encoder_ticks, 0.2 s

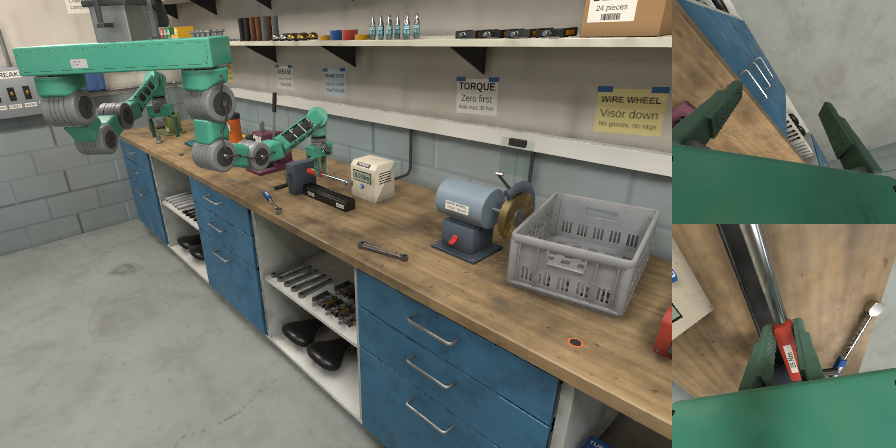R joints 31 -6 68 42 133 131 53, 448 -499 136, 1 0 -100, -75 66 -1, 23. L joints 1 38 58 14 126 140 125, 624 245 294, 0 0 -100, 0 100 0, 104. Torso joints 442. Base. Camera -1392 -777 731, 91 11 -41, 10 -99 -5
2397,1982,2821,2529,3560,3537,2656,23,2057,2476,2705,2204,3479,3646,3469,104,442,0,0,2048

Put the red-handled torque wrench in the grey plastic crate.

2446,1858,2924,2580,3513,3601,2530,0,2057,2476,2705,2205,3479,3645,3470,104,442,0,0,2048
